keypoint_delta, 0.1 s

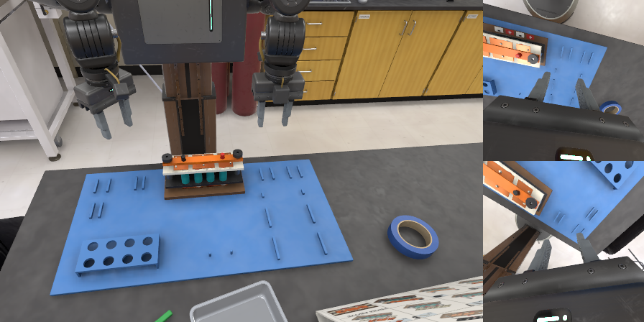R -267 441 567, 0 100 0, -57 0 -82, 50. L 98 446 620, 0 100 0, 99 0 13, 50. Base. Camera 662, 3 69 73, 100 -5 0

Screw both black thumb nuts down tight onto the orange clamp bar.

done
